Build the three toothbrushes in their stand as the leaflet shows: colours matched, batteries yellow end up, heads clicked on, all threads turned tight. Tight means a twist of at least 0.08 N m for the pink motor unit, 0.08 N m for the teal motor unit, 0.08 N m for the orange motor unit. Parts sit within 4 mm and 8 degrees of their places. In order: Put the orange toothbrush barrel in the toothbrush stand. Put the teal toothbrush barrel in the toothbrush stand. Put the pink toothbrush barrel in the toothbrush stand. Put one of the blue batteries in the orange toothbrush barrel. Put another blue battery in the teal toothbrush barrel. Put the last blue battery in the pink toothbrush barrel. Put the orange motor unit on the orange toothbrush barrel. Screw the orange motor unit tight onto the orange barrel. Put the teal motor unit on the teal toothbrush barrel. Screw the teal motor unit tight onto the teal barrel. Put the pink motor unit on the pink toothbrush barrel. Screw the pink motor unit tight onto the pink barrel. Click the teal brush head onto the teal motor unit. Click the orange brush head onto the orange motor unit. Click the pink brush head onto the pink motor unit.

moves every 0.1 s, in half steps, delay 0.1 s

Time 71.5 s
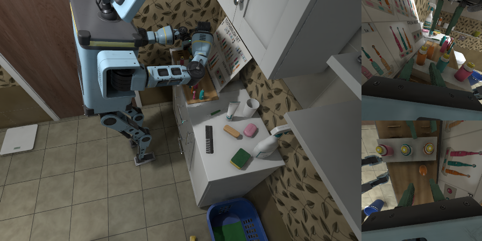C557 R536714507499600502592500539040e517672432 L533728535545521413411500454040e435711560

R504504512
hold
hold
hold
R498536494 L510504483
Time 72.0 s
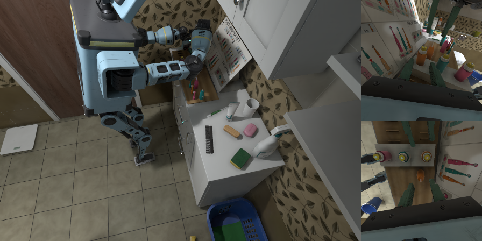C557 R536715510500600500591500542040e515670438 L533728534545521413411500454040e435711560

R496568488 L521508464
R497584490 L522508463
R500576497 L517504472
R498566501 L512506479
R498548501502498499500 L508506481
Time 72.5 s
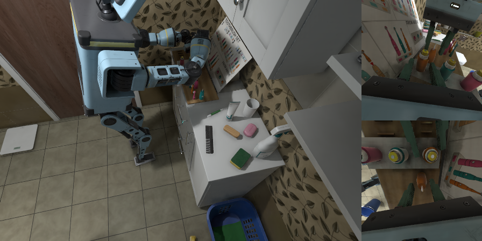C557 R536731509500600500591500541040e514678435 L537729527545521413411500454040e438711556

R500526500 L506502488
R502508499500500500460
hold
L500500500
hold
